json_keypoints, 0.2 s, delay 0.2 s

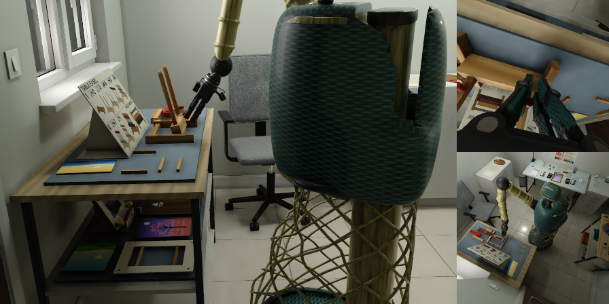R 614 -237 890, 49 22 -84, -41 91 0, 12. Base. Camera -242 1325 1347, 39 -86 -33, -92 -40 -2
{"arm": {"points": [555.5, -262.7, 991.1, 620.8, -251.2, 889.9, 608.0, -222.3, 889.8]}, "base": [0.0, 0.0, 0.000]}

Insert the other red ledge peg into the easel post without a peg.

{"arm": {"points": [565.9, -259.5, 990.2, 626.4, -244.1, 887.2, 618.4, -225.7, 887.2]}}
